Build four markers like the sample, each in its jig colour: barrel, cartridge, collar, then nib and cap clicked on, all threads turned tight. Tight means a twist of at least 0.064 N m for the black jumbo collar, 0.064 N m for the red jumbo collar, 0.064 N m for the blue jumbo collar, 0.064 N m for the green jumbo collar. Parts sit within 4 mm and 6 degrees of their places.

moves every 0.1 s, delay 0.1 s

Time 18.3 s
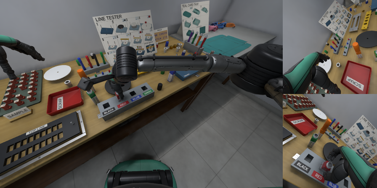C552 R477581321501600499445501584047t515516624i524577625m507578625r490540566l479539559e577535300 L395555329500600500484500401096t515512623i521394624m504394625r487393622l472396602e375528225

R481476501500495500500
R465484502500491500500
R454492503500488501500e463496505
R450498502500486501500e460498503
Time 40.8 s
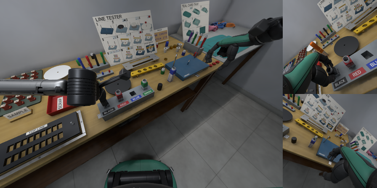C552 R584561349500600500463500593047t515516624i524578625m507578625r490540566l479539559e628531252 L463582310500600504553503416027t515474625i524432626m507432626r490457556l478458550e392530272

R452513525501491501500 L489470510499505500500r500502506l501502506
R453513524501492500500 L478470520499509500500l500501503
R455514523500492500500 L470473525499512500500
R460513521500493500500 L465474526500513500500r500500502l501501503
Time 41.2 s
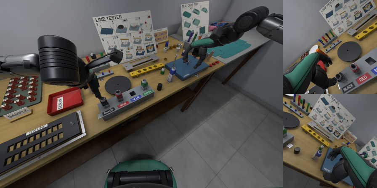C551 R565567358500600500452500588047t515516624i524578625m507578625r490540566l479539559e620532269 L460571313500600503549502413046t515483625i524423626m507423626r490460561l478460555e388525266

R473513514501495500500 L462478525500514500500r500500502
R485510507501497500500 L459482523500514501500
R494506503 L456486520500514501500r500500502l500500502
R497503501 L454490516500514500500r500500502
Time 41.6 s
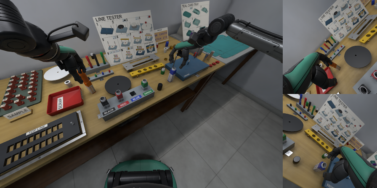C552 R551573366500600499444501583047t515516624i524578625m507578625r490540566l479539559e613535278 L445561324501600502531502405047t515484625i524422626m507422626r490460564l479461558e380526251

L451493512500514500500
L450495509500514500500
L450495505499514500500
R500500500 L450495501500514501500
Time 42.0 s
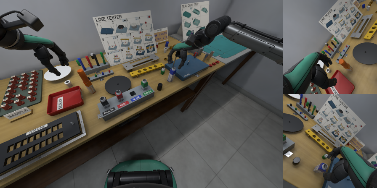C551 R549574367500600500444500583047t515516624i524578625m507578625r490540566l479539559e612535279 L421557332501600501508501400047t515484625i524422626m507422626r490460566l478461560e376528237

L454496497500513501500
L460496495500512500500
L470497495500509500500
L480498496500506501500
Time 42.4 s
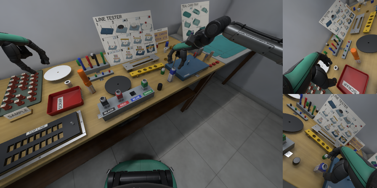C551 R549574367500600500444500583047t515516624i524578625m507578625r490540566l479539559e612535279 L403555331500600500491500400047t515484625i524422626m507422626r490460566l478461560e375529228

L490499498
L497499499
hold
hold
hold
